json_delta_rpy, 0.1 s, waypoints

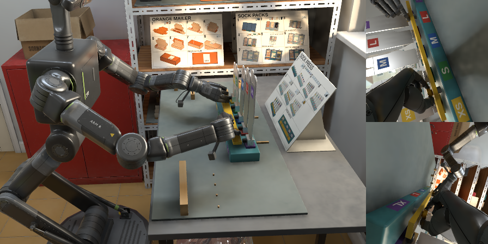R 641 -28 87, 65 57 -50, -66 75 1, 10, tips 15 28 124, 16 63 125, 7 44 72, -10 40 63, -21 39 57. L 610 250 88, 63 59 -50, -68 73 0, 10, tips 16 -28 124, 15 -62 125, 6 -44 72, -10 -40 63, -21 -39 57. Base. Camera 564 -1257 807, -9 87 -48, 100 8 -4

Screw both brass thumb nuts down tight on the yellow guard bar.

{"right": {"position": {"x": -2.1, "y": -0.8, "z": 0.1}, "rotation": {"roll": 0.0, "pitch": 0.0, "yaw": -11.0}, "grip": 0.00, "thumb": {"thumb_x": 5.4, "thumb_y": 39.5, "thumb_z": -19.4}, "index": {"index_x": 7.7, "index_y": -38.2, "index_z": -20.8}, "middle": {"middle_x": 0.0, "middle_y": 0.0, "middle_z": -3.0}, "ring": {"ring_x": 0.0, "ring_y": 0.0, "ring_z": -3.0}, "little": {"little_x": 1.0, "little_y": 0.0, "little_z": -2.0}}, "left": {"position": {"x": -1.6, "y": 1.6, "z": -0.2}, "rotation": {"roll": 0.0, "pitch": 0.0, "yaw": -11.0}, "grip": 0.00, "thumb": {"thumb_x": 4.7, "thumb_y": -41.0, "thumb_z": -20.7}, "index": {"index_x": 8.0, "index_y": 39.0, "index_z": -22.0}, "middle": {"middle_x": 0.0, "middle_y": 0.0, "middle_z": -3.0}, "ring": {"ring_x": 0.0, "ring_y": 0.0, "ring_z": -3.0}, "little": {"little_x": 0.9, "little_y": -1.3, "little_z": -2.0}}, "base": {"forward": 0.2, "left": 0.2, "turn_left": 0.0}}
